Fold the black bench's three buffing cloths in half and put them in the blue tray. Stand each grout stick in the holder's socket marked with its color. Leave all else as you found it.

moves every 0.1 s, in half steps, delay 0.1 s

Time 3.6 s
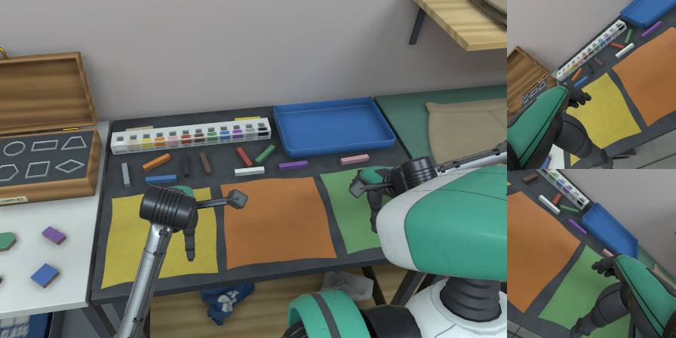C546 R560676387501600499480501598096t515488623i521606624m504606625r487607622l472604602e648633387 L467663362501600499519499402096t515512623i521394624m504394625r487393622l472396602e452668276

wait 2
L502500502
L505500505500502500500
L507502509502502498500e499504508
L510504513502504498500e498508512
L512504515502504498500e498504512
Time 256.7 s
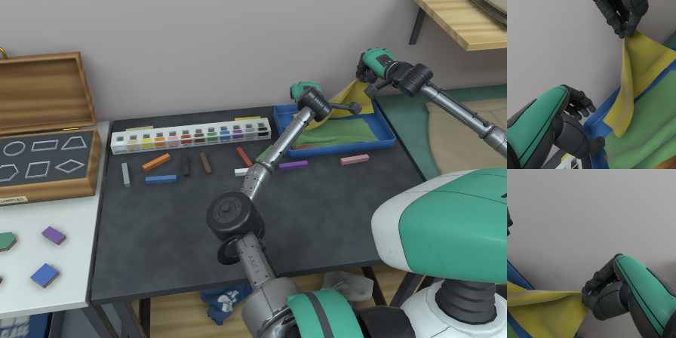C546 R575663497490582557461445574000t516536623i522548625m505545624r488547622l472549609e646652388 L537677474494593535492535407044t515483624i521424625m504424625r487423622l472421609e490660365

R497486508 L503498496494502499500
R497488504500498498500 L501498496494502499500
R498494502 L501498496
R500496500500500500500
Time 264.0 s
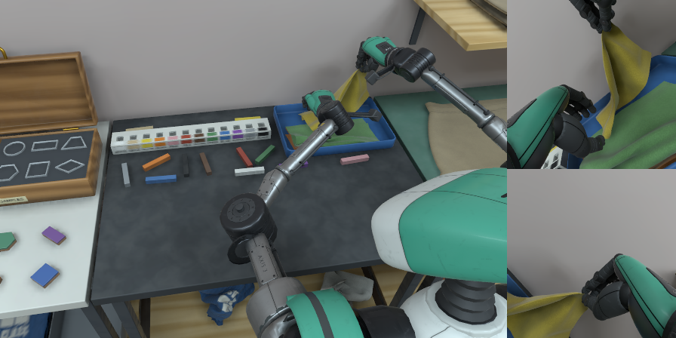C546 R574655497491584554459448575000t516536623i522548625m505545624r488547622l472549609e641648389 L547683473494591541507541409041t515481625i521425626m504425626r487425622l472423609e496664367

R497488496 L518508500506492497500
R499490496 L516508500504494499500e512500502
R500492498 L516508500504494499500e510500503
R500492498 L514506500506494497500e510502503
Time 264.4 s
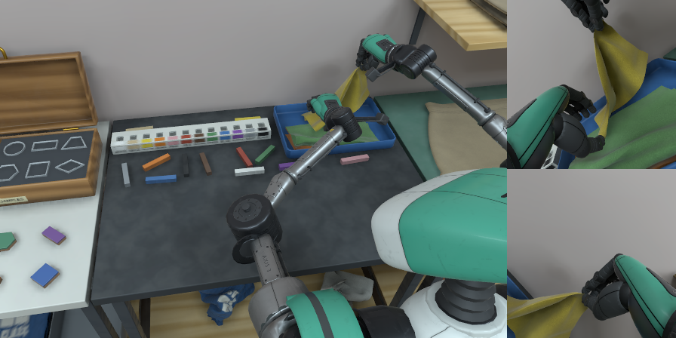C546 R573653497491584553459449575000t516536623i522548625m505545624r488547622l472549609e641647389 L551685474492589545512545412041t515481625i521425626m504425626r487425622l472423609e500665368

R500494498498500500500 L510506499504496497500
L504500499502498500500
hold
hold
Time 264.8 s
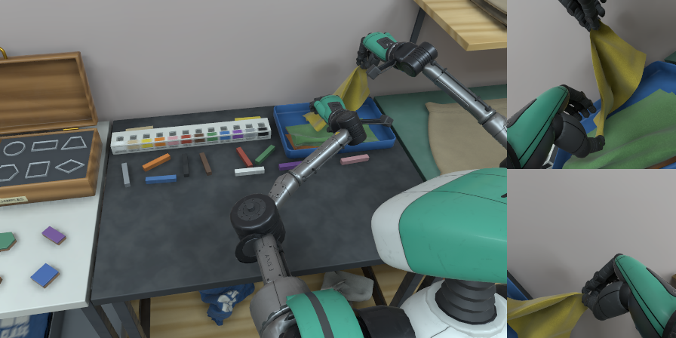C546 R573652496491585552459449576000t516536623i522548625m505545624r488547622l472549609e640646389 L553685474492588546515547413041t515481625i521425626m504425626r487425622l472423609e501666368

hold
R500498498
hold
hold
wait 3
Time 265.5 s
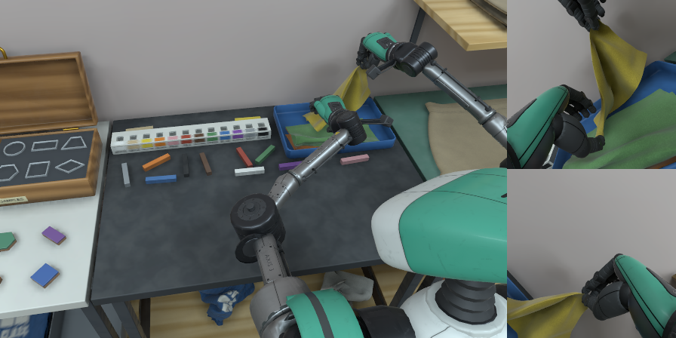C546 R573652496491585552459449576000t516536623i522548625m505545624r488547622l472549609e641646389 L553685474492588546515547413041t515481625i521425626m504425626r487425622l472423609e501666368

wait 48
L503502504t500502500i500498500m500498500r500498500l500498500
L503504508t500505500i500495500m500495500r500495500l500495500
L505506509
L505506509
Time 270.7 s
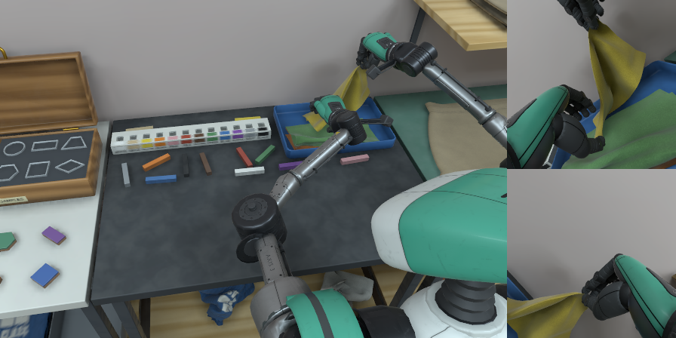C546 R573652496491585552459449576000t516536623i522548625m505545624r488547622l472549609e641646389 L553686475492588546515547413047t515484625i521422626m504422626r487422622l472419609e503666368

L504506512
L506506511
L506506511
L504506512
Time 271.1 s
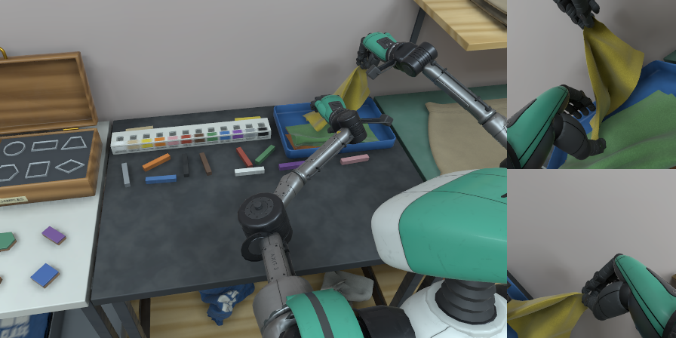C546 R573652496491585552459449576000t516536623i522548625m505545624r488547622l472549609e641646389 L554688477492588546514547413050t515486625i521421626m504420626r487420622l472418609e505666369

L502504512
L500502512
L498500512
L500500512
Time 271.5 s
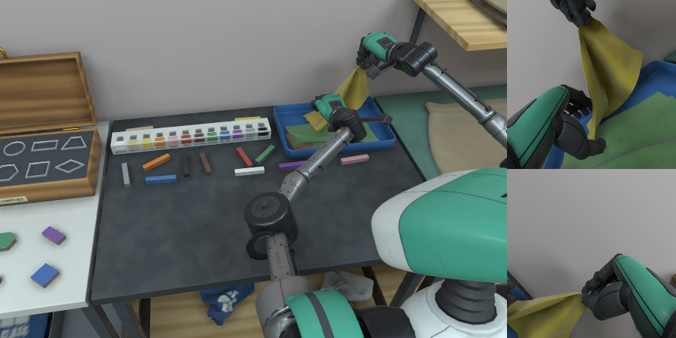C546 R573652496491585552459449576000t516536623i522548625m505545624r488547622l472549609e641646389 L554689480492588546515547413050t515486625i521421626m504420626r487420622l472418609e509666369

L501502510
L499502508
hold
hold
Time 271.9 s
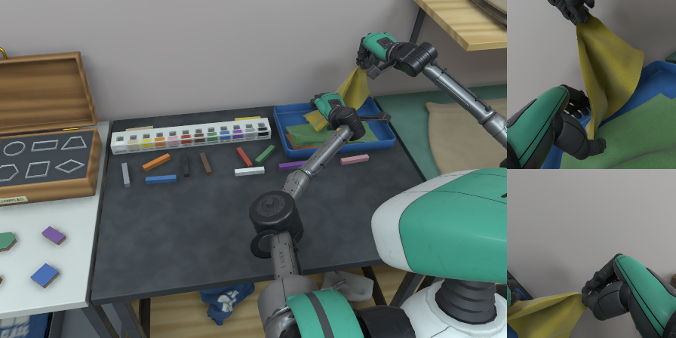C546 R573652496491585552459449576000t516536623i522548625m505545624r488547622l472549609e641646389 L554690483492588546515547413050t515486625i521421626m504420626r487420622l472418609e511665370

hold
L500498500
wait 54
Lt500497500i500502500m500502500r500501500l500501500
Lt500493500i500506500m500506500r500505500l500505500
hold
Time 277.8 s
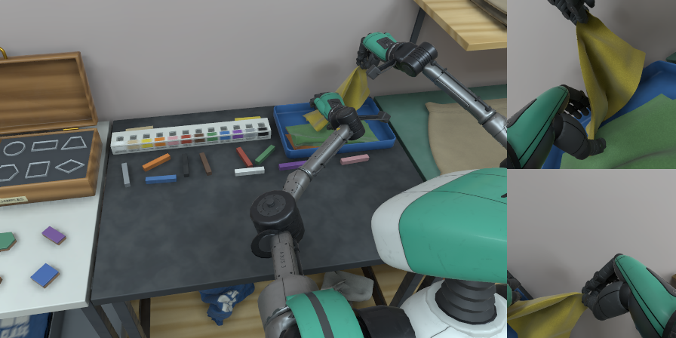C546 R573652496491585552459449576000t516536623i522548625m505545624r488547622l472549609e641646389 L554690483492588546515547413045t515483625i521423626m504423626r487422622l472420609e511665370

L502500498t500495500i500507500m500506500r500505500l500505500
Lt500496500i500507500m500506500r500505500l500505500
Lt500496500i500507500m500506500r500505500l500505500
Lt500496500i500507500m500506500r500505500l500505500
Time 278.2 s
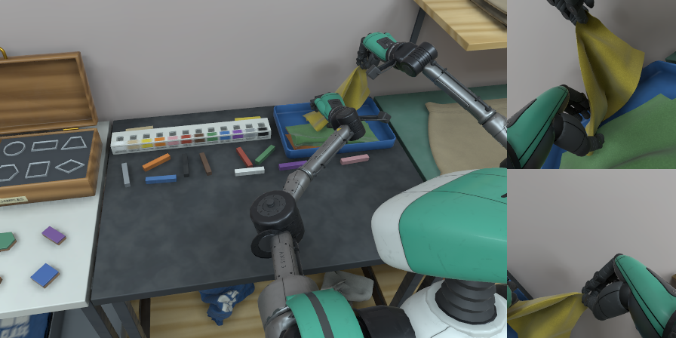C546 R573652496491585552459449576000t516536623i522548625m505545624r488547622l472549609e641646389 L554690483492588546515547413031t515477625i521432626m504431626r487429622l472427609e511665370

Lt500495500i500507500m500506500r500505500l500505500
Lt500495500i500507500m500506500r500505500l500505500
Lt500495500i500507500m500506500r500505500l500505500
Lt500495499i500507499m500506499r500505500l501505500
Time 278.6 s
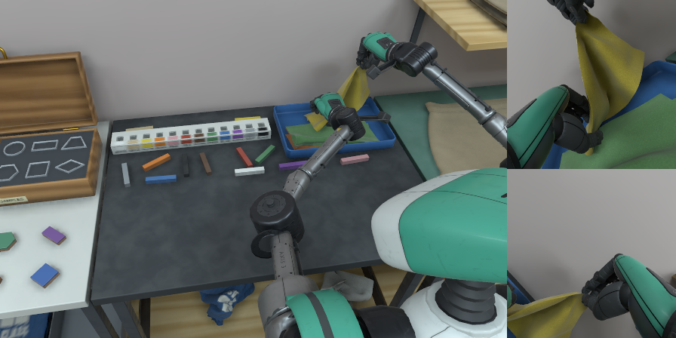C546 R573652496491585552459449576000t516536623i522548625m505545624r488547622l472549609e641646389 L554690483492588546515547413019t515472625i521439626m504437626r487434622l472432609e511665370

Lt500495499i500508499m500506499r500505500l501505500
Lt500495500i500507500m500506500r500505500l500505500
Li500505500m500505500r500505500l500505500
Lt500497501i500506499m500505500r500505500l500505500
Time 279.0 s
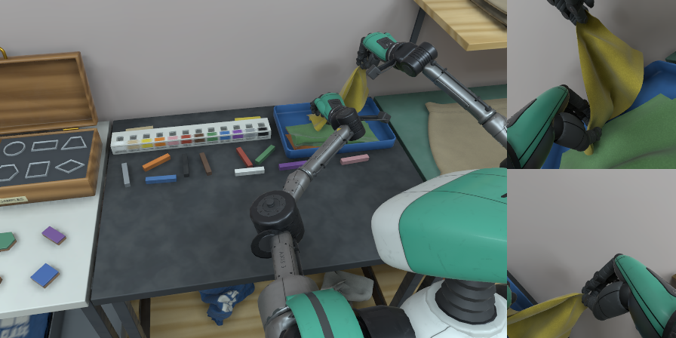C546 R573652496491585552459449576000t516536623i522548625m505545624r488547622l472549609e641646389 L554690483492588546515547413005t515466624i521448626m504445626r487441622l472439609e511665370

Lt500495500m500506500r500505500l500505500
Lt500494500m500505500r500505500l500505500
Lt500492499m500505499r500505500l500505500
Lt501488496i499507497r500507500l500507500
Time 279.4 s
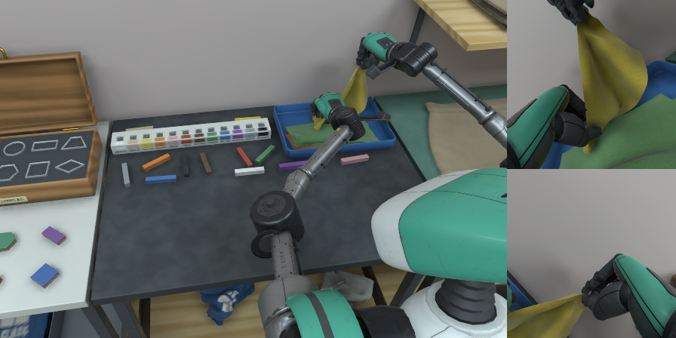C546 R573652496491585552459449576000t516536623i522548625m505545624r488547622l472549609e641646389 L554690483492588546515547413000t515465626i522450625m504450626r487447622l472445609e511665370

Lt502473489i498515494m501508496
Lt505461480i497522489m502511494
Lt506459478i498523488m501512493
L500500498
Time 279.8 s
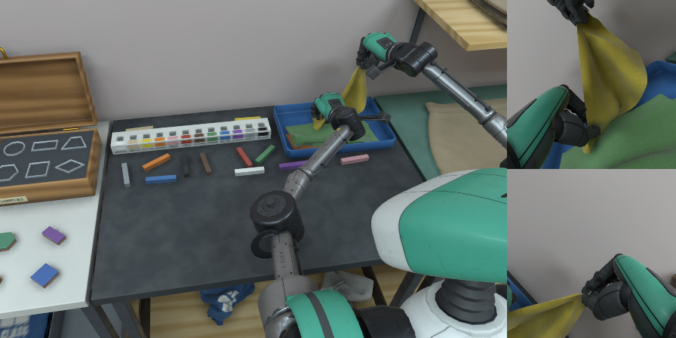C546 R573652496491585552459449576000t516536623i522548625m505545624r488547622l472549609e641646389 L554690483492588546515547413000t515464625i520450626m508452626r487453622l472451609e511665370

L500502498m497511494
hold
L500502498
L500504498
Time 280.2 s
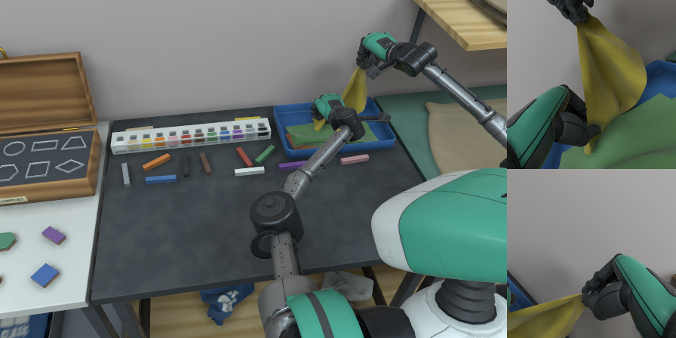C546 R573652496491585552459449576000t516536623i522548625m505545624r488547622l472549609e641646389 L554690482492588546515547413000t515463625i521449626m502452625r487453622l472451609e510666370

L500504498
hold
L500502498
L500504498
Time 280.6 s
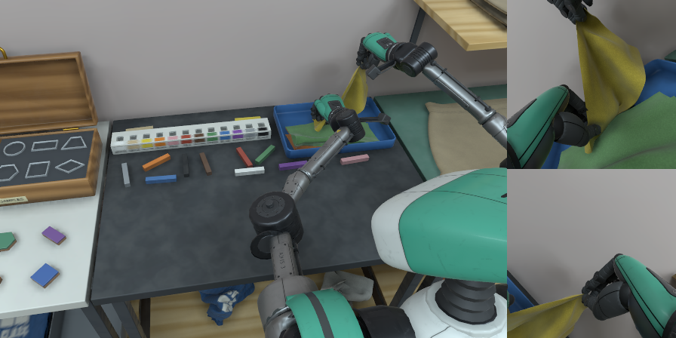C546 R573652496491585552459449576000t516536623i522548625m505545624r488547622l472549609e641646389 L554691482492588546515547413000t515463625i522449626m502453625r487453622l472451609e510666370

L500504498
L500502498
L500502498
L500502498
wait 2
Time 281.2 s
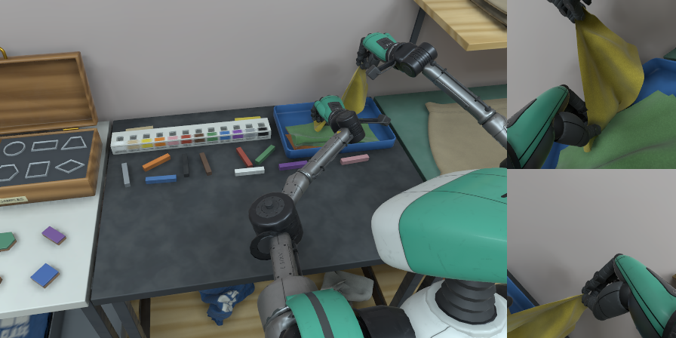C546 R573653496491585552459449576000t516536623i522548625m505545624r488547622l472549609e641646389 L554692482492588546515547413000t515463625i522449626m502453625r487453622l472451609e510667369

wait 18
L494494499500502502500
R502500498 L486484500500504502500
L480478501501506504500
R502502498 L478474501503508504500
R502502498 L478472501503508504500
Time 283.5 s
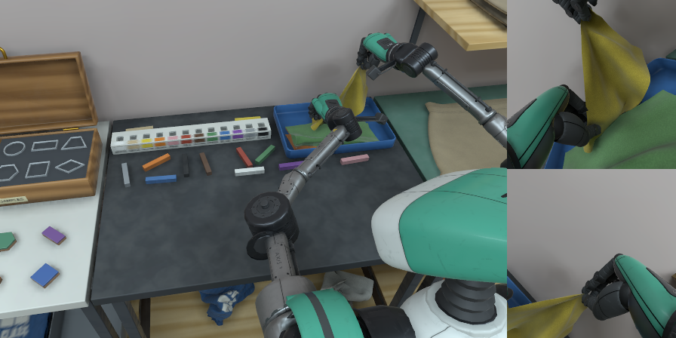C546 R574653496491585552459449576000t516536623i522548625m505545624r488547622l472549609e641646389 L552689482492588546512547413000t515463625i522449626m502453625r487453622l472451609e507666369

R504504497 L476470501501508504500
R504502497500498498500 L474466501501508506500
R502502498 L476466501501508506500
R501502496 L474466501501508504500e477480497
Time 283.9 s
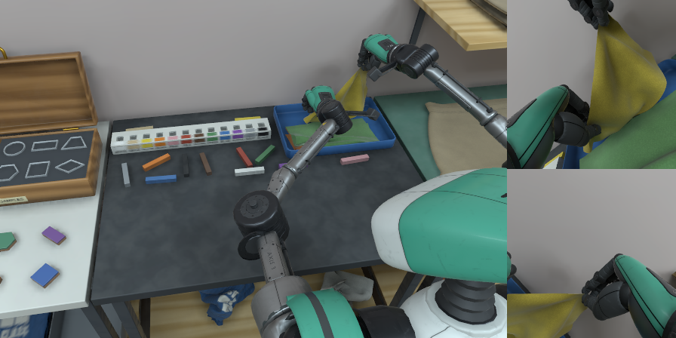C546 R574653496491585552458449576000t516536623i522548625m505545624r488547622l472549609e642647389 L547683482492587548504548413000t515463625i522449626m502453625r487453622l472451609e502664369

R501504496 L474468501501508504500e477480495
R502502498 L476468501503508504500
R502502498 L480470503503508504500
R501504496 L482472502501508504500
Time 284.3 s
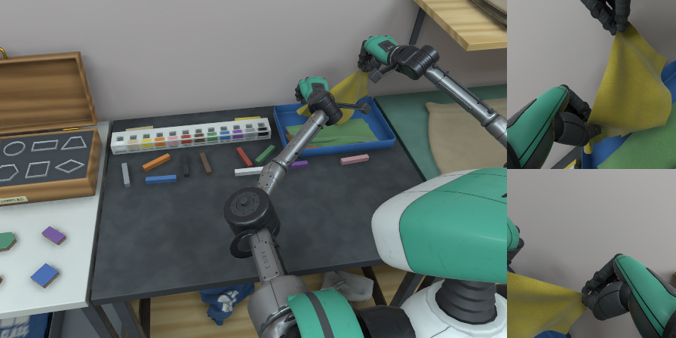C546 R575654495491585552458450575000t516536623i522548625m505545624r488547622l472549609e643647389 L541675483492587549497549413000t516463625i522449626m502453625r487453622l472451609e497660367

R501504496500498500500 L486472502501506504500
R501506496 L486472504501504504500
R501506496 L486474504501504504500
R501506494 L486474504503506504500
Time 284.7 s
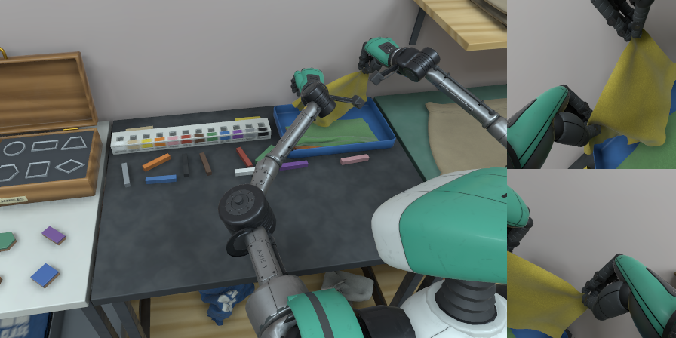C546 R575656495491585552457450575000t516536623i522548625m505545624r488547622l472549609e644648388 L537669484491586550492549413000t516463625i522449626m502453625r487453622l472451609e496657367

R501506494500500498500 L486472504502506502500
R499508496e506496497 L486472502502506502500
R499506496 L488474502501504504500
R501504496500498500500 L490476501501504504500
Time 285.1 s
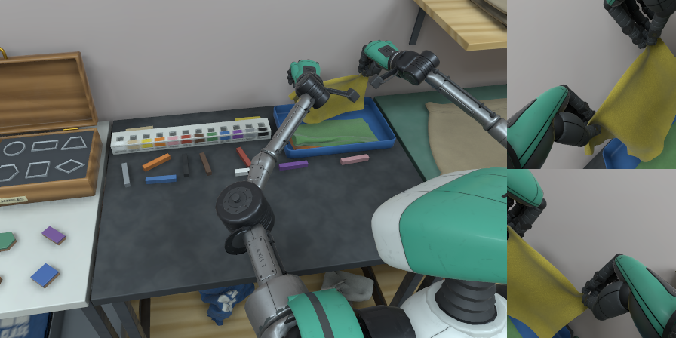C546 R575657494491585552457450575000t516536623i522548625m505545624r488547622l472549609e645648388 L535664485492585551487550414000t516463625i522449626m502453625r487453622l472451609e495655367

R503506496 L492478503502504502500
R501506496 L490482503502504502500
R500504498 L492484501
L494490499
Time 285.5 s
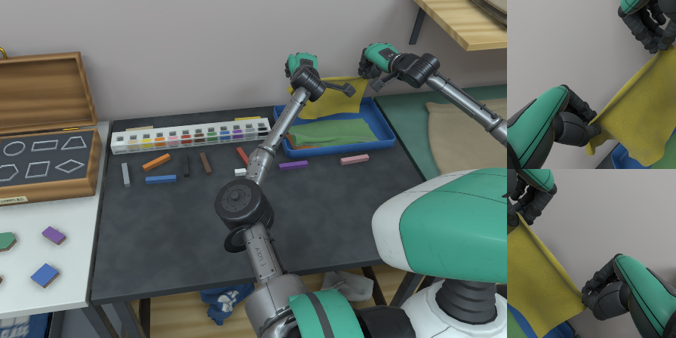C546 R575658493491585552456450575000t516536623i522548625m505545624r488547622l472549609e647649388 L533660486491585552484551415000t516463625i522449626m502453625r487453622l472451609e495653367

hold
L498498500
hold
hold
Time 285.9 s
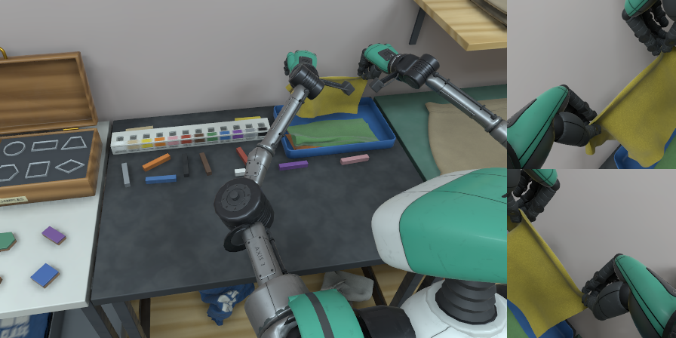C546 R575659493491585552456450575000t516536623i522548625m505545624r488547622l472549609e647649388 L532659486491585552483551415000t516463625i522449626m502453625r487453622l472451609e494653367

hold
hold
hold
hold
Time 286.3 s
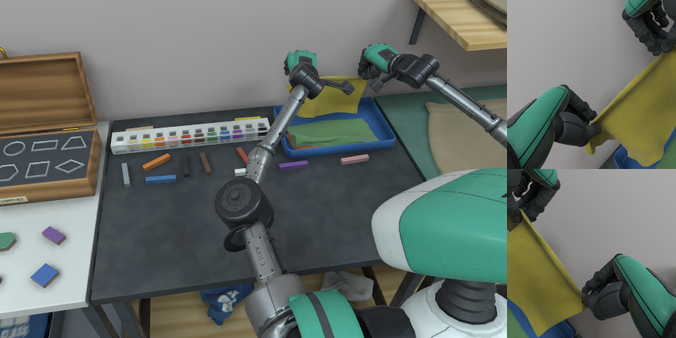C546 R575659493491585552456450575000t516536623i522548625m505545624r488547622l472549609e647649388 L532659486492585553483551415000t516463625i522449626m502453625r487453622l472451609e495652367

hold
hold
hold
hold
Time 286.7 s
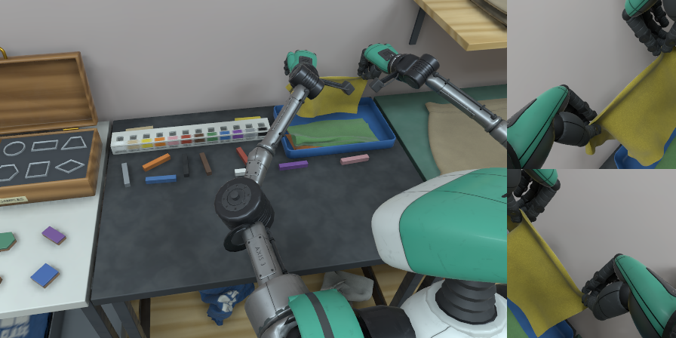C546 R575659493491585552456450575000t516536623i522548625m505545624r488547622l472549609e647649388 L532659486492585553483551415000t516463625i522449626m502453625r487453622l472451609e495652367

hold
R498502502502500500500 L494502503
R493506509504500499500 L491506507502500502500
R490508513506500499500 L487508512504500501500
R488510516506500499500 L484510516506500501500
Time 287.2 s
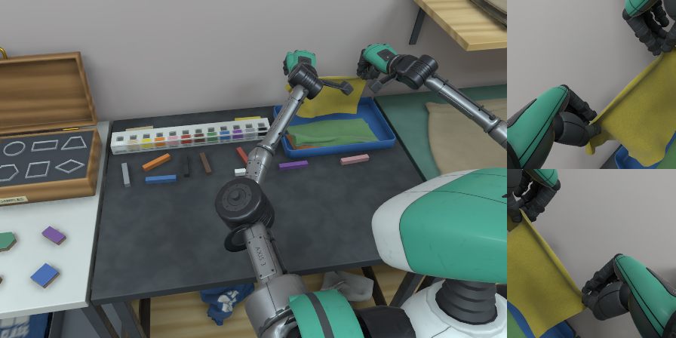C546 R574659494491584553456448574000t516536623i522548625m505545624r488547622l472549609e645650388 L531660487491584553483552416000t516463625i522449626m502453625r487453622l472451609e495653367

R490510515506500501500 L484510516506500501500
R488510516506500501500 L484512514506500501500
R490510513 L485512512
R491512511504500499500 L487512510504500499500
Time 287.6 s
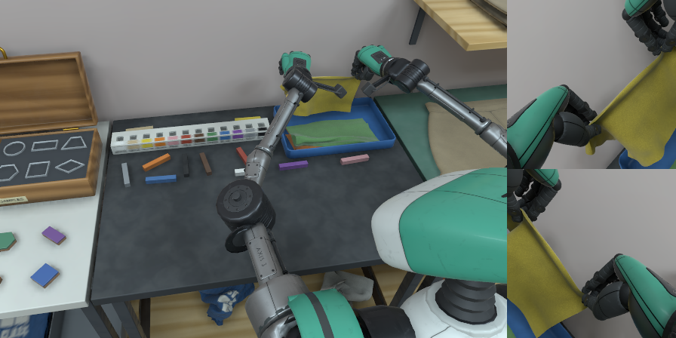C546 R571661497490582556456445572000t516536623i522548625m505545624r488547622l472549609e642651389 L529661490490582557482555418000t516463625i522449626m502453625r487453622l472451609e495654367

R495514505 L493512505
R500516500 L494516499
R501516496 L497518494
R501518494 L499518494e487504496
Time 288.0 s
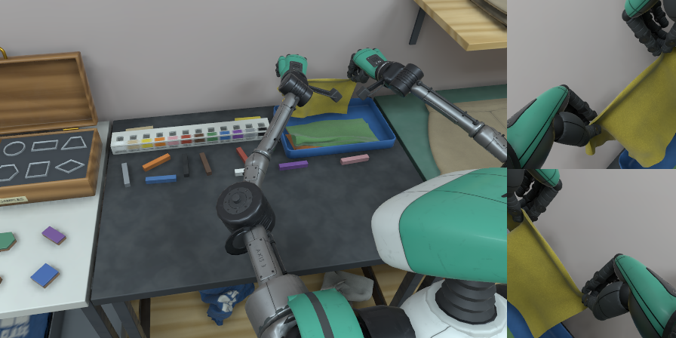C546 R570665499490581558456444571000t516536623i522548625m505545624r488547622l472549609e641653389 L527665491491581558483556419000t516462625i522449626m502453625r487453622l472451609e494657367

R501518494 L497518494
R501516494 L499514492
R503510490 L500512488
R508506485 L504506483
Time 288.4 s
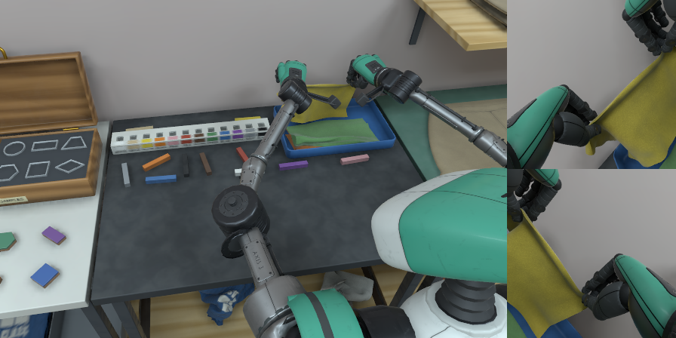C546 R570669497490581558456444571000t516536623i522548625m505545624r488547622l472549609e643655389 L527669490491581558483556419000t516462625i522449626m502453625r487453622l472451609e492658366

R510502481498500500500 L506502481
R509502479e525498493 L507502479498500500500
R511504476e526496495 L507504477
R511504476 L509504477
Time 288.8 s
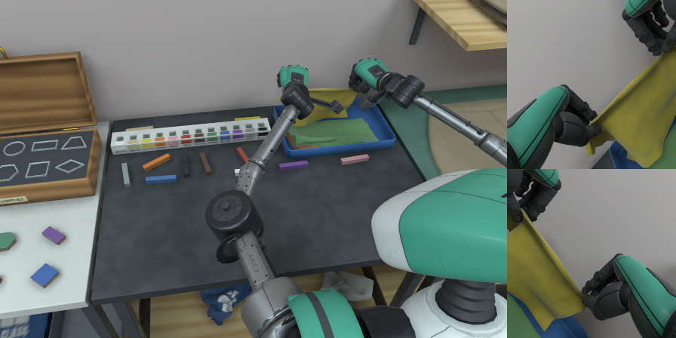C546 R571670493490581558457445571000t516536623i522548625m505545624r488547622l472549609e648655388 L529670486490581558482556419000t516462625i522449626m502453625r487453622l472451609e488660364

R511502476498500500500 L509502477498500500500
R511504478 L507502479
R511506478498500498500 L507506479
R511508478 L509510477498500498500
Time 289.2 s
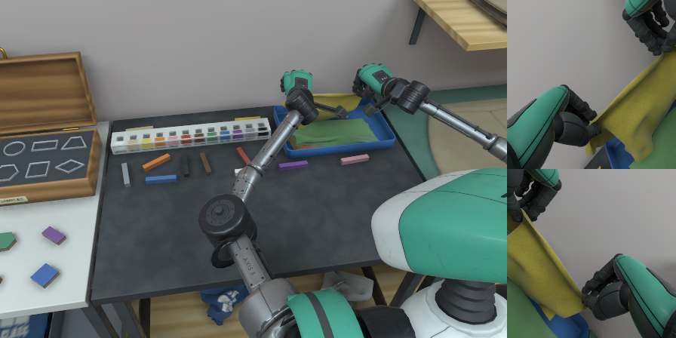C546 R573670489490582557457445571000t516536623i522548625m505545624r488547622l472549609e652656386 L530670482490582557482555418000t516462625i522449626m502453625r487453622l472451609e486661363

R511508476498500500500 L509510477
R513510476498500500500 L509510477498500500500
R511512478 L511510478
R512512480498500498500 L510510481498502500500
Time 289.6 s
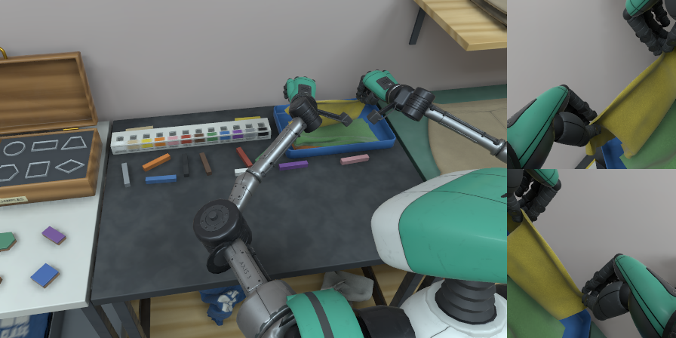C546 R576672484490582556457446572000t516536623i522548625m505545624r488547622l472549609e657658385 L532673477491582556483554418000t516462625i522449626m502453625r487453622l472451609e484663362

R510508481 L508510483
R508506485 L506506485
R505504491 L505502489
hold
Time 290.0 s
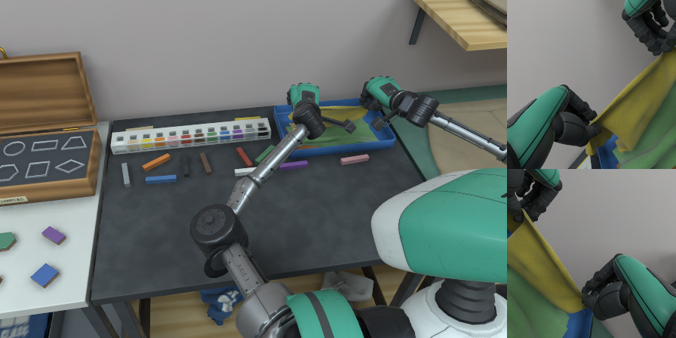C546 R578675480491583555456447572000t516536623i522548625m505545624r488547622l472549609e660659383 L535675473491583556482554418000t516462625i522449626m502453625r487453622l472451609e482665360

hold
L498500500
hold
hold
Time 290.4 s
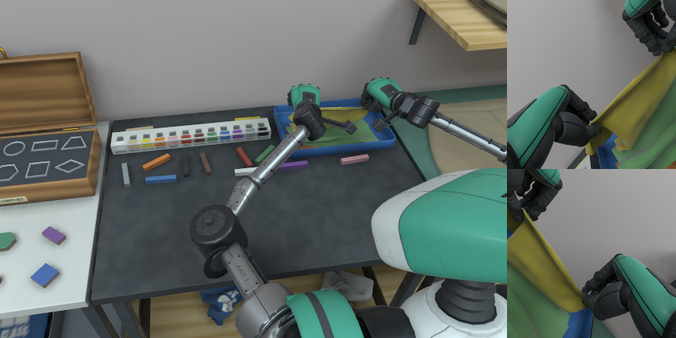C546 R578675480491583555456447573000t516536623i522548625m505545624r488547622l472549609e661659383 L535675473491583556482554417000t516462625i522449626m502453625r487453622l472451609e482665360

hold
R503502494 L501502494
R504506487 L502506486
R506508481 L504508481
R505510479 L504508481e489500493
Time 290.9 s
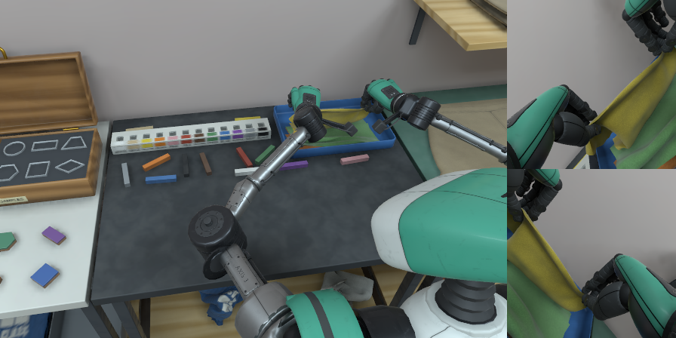C546 R578676478491583555456447572000t516536623i522548625m505545624r488547622l472549609e662660382 L535676471491583556482554417000t516462625i522449626m502453625r487453622l472451609e481666359

R507510477 L505510479
R507512477 L507510477
R507512477 L505512477
R505510479 L503512479
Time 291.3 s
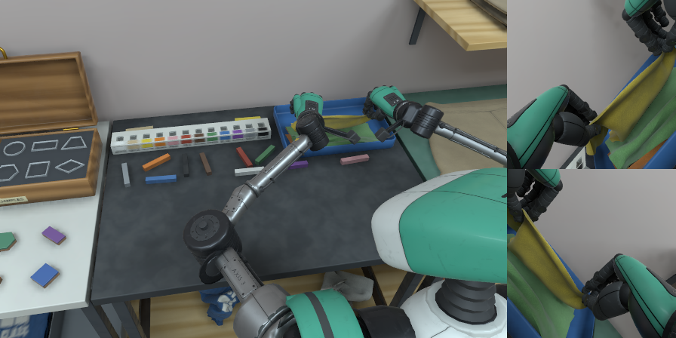C546 R579678474491583555456447572000t516536623i522548625m505545624r488547622l472549609e665661380 L536678467491583556482554418000t516462625i522449626m502453625r487453622l472451609e479667358

R504510481498500500500 L503510479
R504512485e511498492 L504510481
R504512485 L504510481
R504510485 L504512481
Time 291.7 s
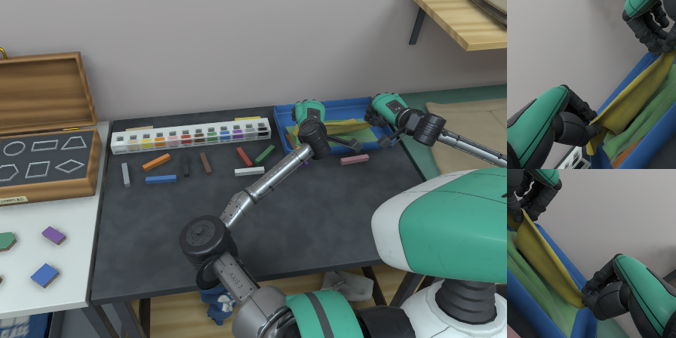C546 R580681470491583555457447573000t516536623i522548625m505545624r488547622l472549609e668662378 L537681463491583556482554418000t516462625i522449626m502453625r487453622l472451609e477669356

R504512485 L504512481
R504510485 L504510481
R504510487 L504510481
R502510488 L502510484
